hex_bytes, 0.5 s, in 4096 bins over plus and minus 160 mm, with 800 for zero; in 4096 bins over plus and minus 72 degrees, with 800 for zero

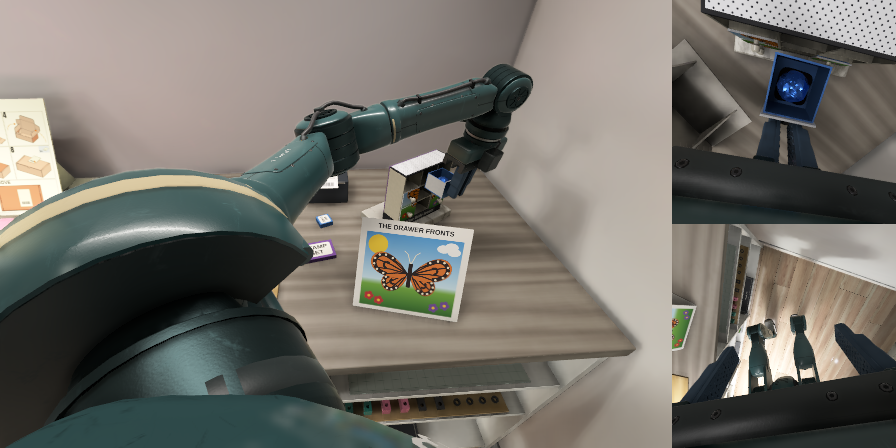R 370 155 32, 0 100 0, 55 0 -84, 110. L 256 345 515, -7 99 9, 84 1 54, 10. Base. Head 57 40. Camera 505, 0 65 76, 100 0 0

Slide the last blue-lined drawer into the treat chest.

8008008008008008000008198118057FB7FD7F5FFF800800800800800
